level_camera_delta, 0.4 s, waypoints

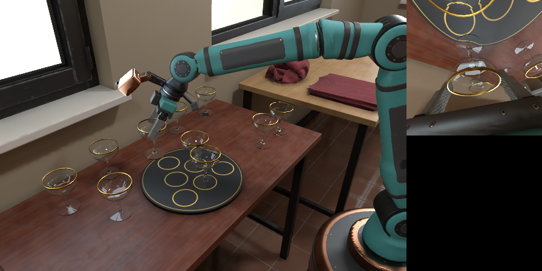R -169 500 889, -52 85 -7, 15 1 -99, 89. Camera 1428, -1 52 86, 100 1 0

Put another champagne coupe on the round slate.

R564504434500486499496
